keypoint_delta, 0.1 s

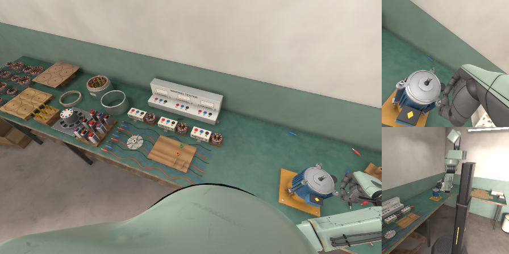R 607 704 192, 0 100 4, 50 -3 86, 0, tips 22 42 128, 24 68 130, 8 53 82, -14 49 74. Base. Head 19 54. Camera 923, 0 81 58, 100 0 0

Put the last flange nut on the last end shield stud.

R511509498503500499503500499t500502500i500498499m500500500r500500500 B500500500 E499500
